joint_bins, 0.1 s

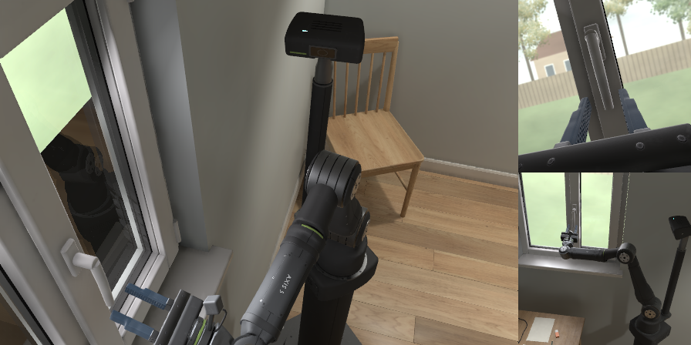R joints 56 33 65 -113 83 102, 203 -641 1382, -67 -65 36, -70 71 0, 42. Camera 681 -641 2113, -62 34 -71, 48 88 0

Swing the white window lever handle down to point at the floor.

121 127 132 129 136 128 191
